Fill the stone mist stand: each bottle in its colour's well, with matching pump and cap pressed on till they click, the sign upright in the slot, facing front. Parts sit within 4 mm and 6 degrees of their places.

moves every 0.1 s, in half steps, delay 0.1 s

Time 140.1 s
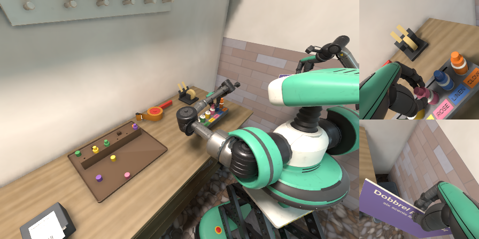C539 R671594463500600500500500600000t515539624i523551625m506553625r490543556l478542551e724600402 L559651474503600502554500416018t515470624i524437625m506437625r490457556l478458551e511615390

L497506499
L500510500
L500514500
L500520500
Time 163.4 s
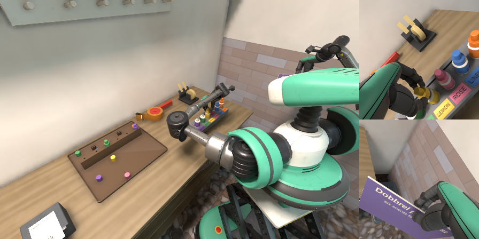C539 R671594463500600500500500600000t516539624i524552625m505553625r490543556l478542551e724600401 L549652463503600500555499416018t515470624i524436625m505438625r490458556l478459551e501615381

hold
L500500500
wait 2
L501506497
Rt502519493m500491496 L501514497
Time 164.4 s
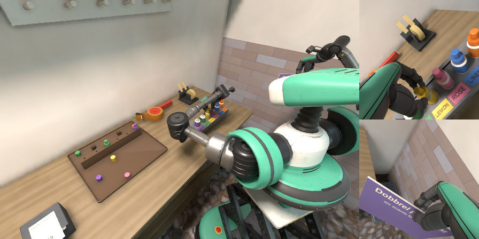C539 R671594463500600500500500600000t515539624i524552625m506553626r490543556l478542551e724600401 L549653463502600501555500416018t515471624i524437625m505439625r490458556l478459551e501616381

hold
hold
L499508498t500489497i499506498m501505498
L499500498t500499500i500500501m500501500
L500500500t500501500i500499500m500499500
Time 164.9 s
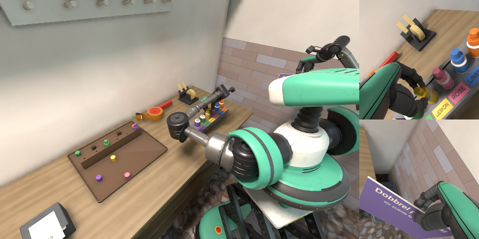C539 R671594463500600500500500600000t515539624i524552625m506553626r490543556l478542551e724600401 L549653463503600501555499416020t515471624i524436625m506438625r490458556l478459551e501616381

Lt500501500i500498500m499498500
Lt500502500m500498500
Li500498500m500498500
Lt500502500i500498500m500498500
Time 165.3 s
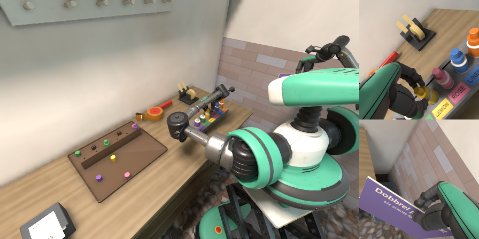C539 R671594463500600500500500600000t515539624i524552625m506553626r490543556l478542551e724600402 L549653463503600500555499416024t515474624i524433625m505436625r490458556l478459551e501616381

Lt500501500
L497484499t500504500i500495500m500494500r500501502l500501502
L497458499t500507500i500493500m501491500r500500504l500501503
L478440491m501491500r500501503
L446440473500496500500i500496500r500501506l501501505e468472465
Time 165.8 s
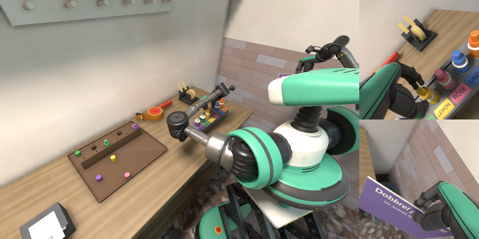C539 R671594463500600500500500600000t515539624i524552625m506553626r490543556l478542551e724600401 L547646463503600500554499416038t515480624i524426625m506427625r490458560l478460554e500613381

L418452459500492500500e455476444
L403466454498488501500r500501504l501500504e453486434
L398480451498486501500r500500502l500500502e456494429
L398486451498486501500r500500502l500500502e457494422
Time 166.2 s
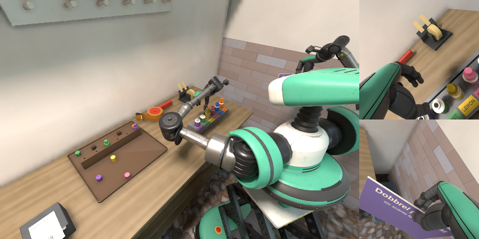C539 R671594463500600500500500600000t515539624i524552625m506553626r490543556l478542551e724600401 L531639455503600500560499420042t515481624i524425625m506425625r490460564l479461558e490609367

L400490451498486501500
L398488451499486503500
L398492451499486503500
L398496451500488500500
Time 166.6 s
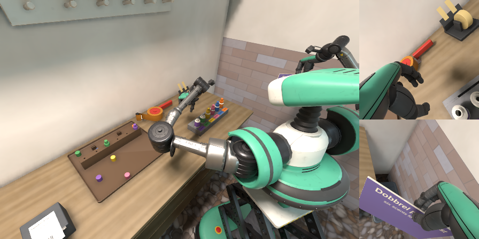C539 R671594463500600500500500600000t515539624i524552625m506553626r490543556l478542551e724600402 L509636444502600500568499427042t515482624i524425625m506425625r490460566l479461560e483609351

L398496451500488500500
L397498450499486503500
L397498450499486503500
L398498451498486501500
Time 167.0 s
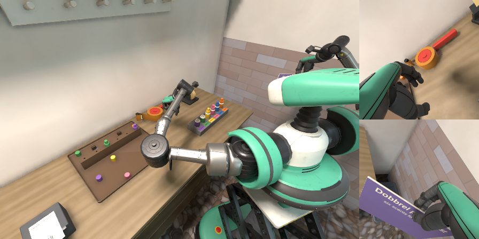C539 R671594463500600500500500600000t515539624i524552625m506553626r490543556l478542551e724600402 L487636434501600500575499434042t515482624i524425625m506425625r490460566l479461560e481609335

L398498451500486500500
L398500451501486502500
L397502450501486502500
L398502451500486500500
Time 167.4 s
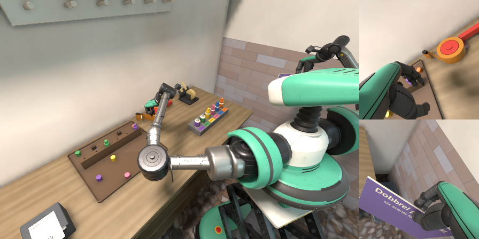C539 R671594463500600500500500600000t515539624i524552625m506553626r490543556l478542551e724600402 L465636423501600500581499441042t515482624i524425625m506424625r490460566l479461560e481608324

Rt503520492i497489496m500490495 L398502451498486501500
L398504451499486503500
L397506450501486502500
L397508450501486502500
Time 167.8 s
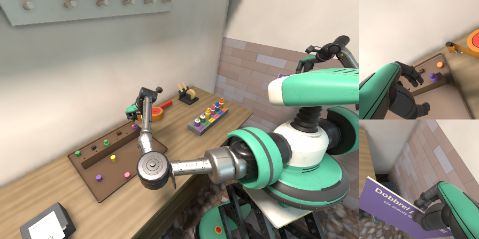C539 R671594463500600500500500600000t516539624i524552626m507552626r490543556l478542551e724600402 L440637412501600500587499451042t515482624i524425625m506424625r490460566l479461560e482607318

L400510451501486502500
L400512453501486502500
L400518453499486503500
L403528454499490503500
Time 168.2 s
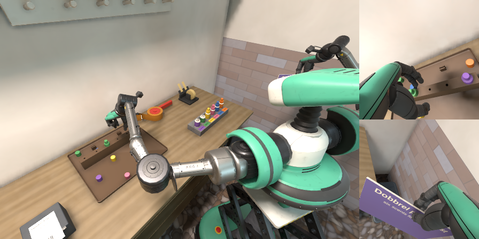C539 R671594463500600500500500600000t516539624i524552626m507552626r490543556l478542551e724600402 L418640401501600500592499460042t515482624i524425625m506424625r490460566l479461560e482607318

L419538463501494502500
L447548476
L474542488
L492522496
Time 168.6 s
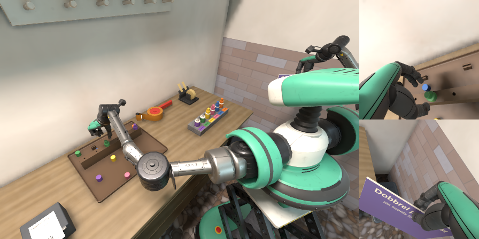C539 R671594463500600500500500600000t516539624i524552626m507552626r490543556l478542551e724600402 L405649395501600500593500463042t515482624i524425625m506424625r490460566l479461560e482609320

hold
hold
hold
hold
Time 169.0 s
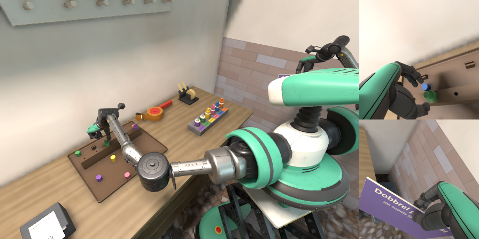C539 R671594463500600500500500600000t516539624i524552626m507552626r490543556l478542551e724600402 L405649395500600500593500463042t515482624i524425625m506424625r490460566l479461560e482609320

L502510499t500496500i500504500m500504500
L502518499t501494500i500503500m500502500r500500499l500500499
L502524499t500498500i500502500r499500500l501500500
L503526501t500498500i500501500m500501500l501500500
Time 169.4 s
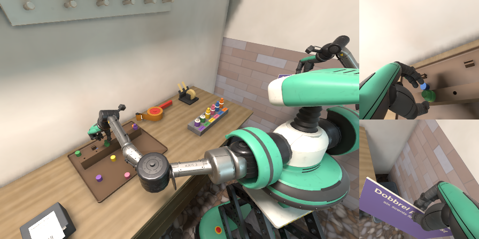C539 R671594463500600500500500600000t516539624i524552626m507552626r490543556l478542551e724600402 L406653395500600500593500463035t515477624i524428625m506427625r490460566l479461559e482609319

L503530501t501492498i499505499m500505499r500500499l500500499
L500530500t500496500i500505500m500504500r501500500l499500500
L499520498t500497500i500504500m500504500l500500501
Lt499499501i500503501m500503501r500500501l500500501
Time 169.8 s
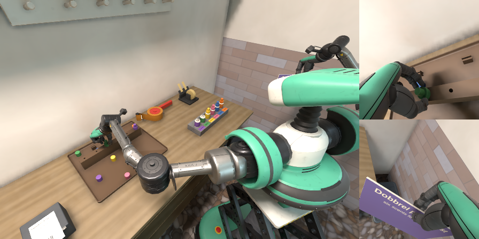C539 R671594463500600500500500600000t516539624i524552626m507552626r490543556l478542551e724600402 L406659395500600500593500463026t515473624i524433625m506431625r491460566l479461560e482610319

Lt500498500i500504500m500504500
Lt500497500i500505500m500504500
L500500500t500501500i500501500m500505500
Lm500504500
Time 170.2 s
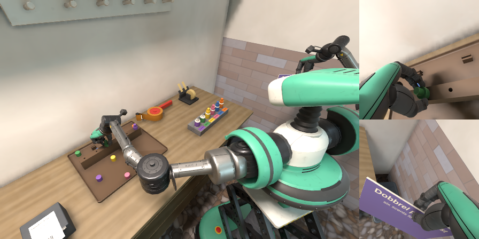C539 R671594463500600500500500600000t516539624i524552626m507552626r490543556l478542551e724600402 L406659395500600500593500463022t515473624i524435626m506436625r490460566l478461560e482610319

Lm500502500
Lt501490498i499506499m500502499r500500499l501500499
Lt501482495i499509497m500505497r500500497l501500497
Lt501488497i499506498m500503498
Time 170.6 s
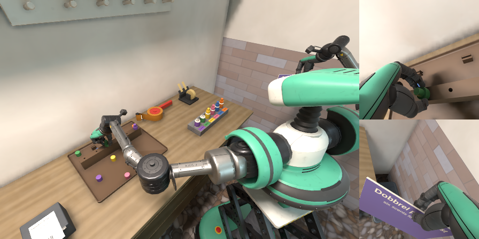C539 R671594463500600500500500600000t516539624i524552626m507552626r490543556l478542551e724600402 L406659395500600500593500463020t515472624i524436626m506437625r490460565l479461559e482610319

L500496500t501487497i499507498m500505498r500500497l501500497
L500474500t502485496i499509498m500506498r500500497l501500497
L500450500
L500432500t502484495i499510497m500507497r500500497l500500498
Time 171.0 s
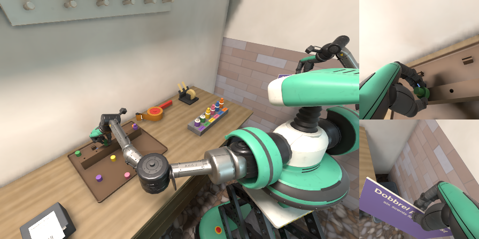C539 R671594463500600500500500600000t516539624i524552626m507552626r490543556l478542551e724600402 L406652395500600500593500463019t515471624i524436626m506437625r490460561l479461555e482609319

L503424501i498510497r500500497l500500498
Rt504520492i497490496m499490494 L518416508t502483495m500508497l500500498
L536414517i498510497r500499498l500499498
L561428527500506500500t502482494i498511496
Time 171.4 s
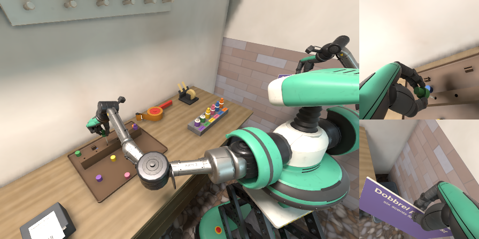C539 R671594463501600500500500600000t517539624i524552626m508552625r490543556l478542551e724600402 L409636397500600501593500463019t515470624i524437626m506437625r491460558l479461553e482608321

L580444535500512500500t502479493i498512496m499509496r499499499l500499499
L593460539500514500500t503478493r499499499l500499499
L598470542501514497500i498512496
L600478543501512497500r500499499l500499499
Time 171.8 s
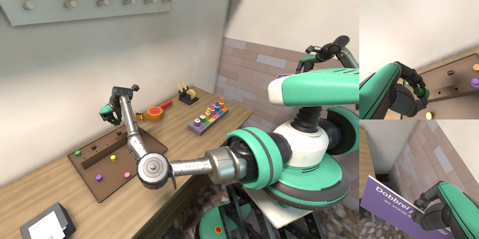C539 R671594463500600500500500600000t517539624i524552626m508552625r490543556l478542551e724600402 L428627405500600501589501454018t515470624i524437625m506438624r490459557l478459552e482606319

L600484543501512497500
L601488545501514497500
L601490545501514497500r500498499
L601492545501514497500
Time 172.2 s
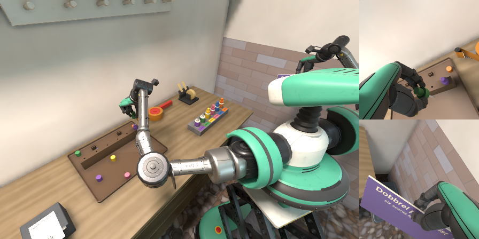C539 R671594463501600500500500600000t517539624i524552626m508552625r490543556l478542551e724600402 L449624414500600502584501446018t515470624i524437625m505438624r490458556l478458551e482607321

L601494545501514497500e495498527
L601496545501514497500
L600494543502512499500
L602498542501512497500
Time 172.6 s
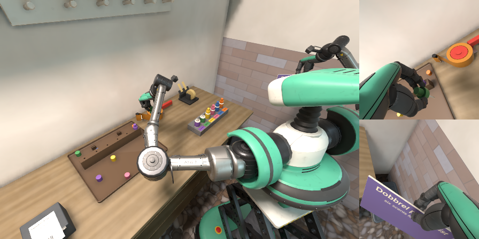C539 R671594463501600500500500600000t517539624i524552626m508552625r490543556l478542551e724600402 L474622425501600503578502437018t515470624i524437625m505438624r490457556l478458551e481607328

L600500543501514497500
L600500543499514498500
L600500543500514500500
L601502545502514499500e508500565
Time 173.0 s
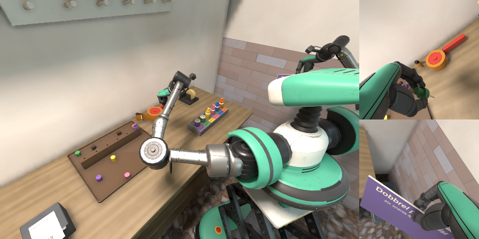C539 R671594463501600500500500600000t517539624i524552626m508552625r490543556l478542551e724600402 L495623434501600503571501430018t515470624i524437625m505438624r490457556l478458551e481609341

L601504545502514499500
L600506543501512497500
L600510543501512497500
L600512543502514499500
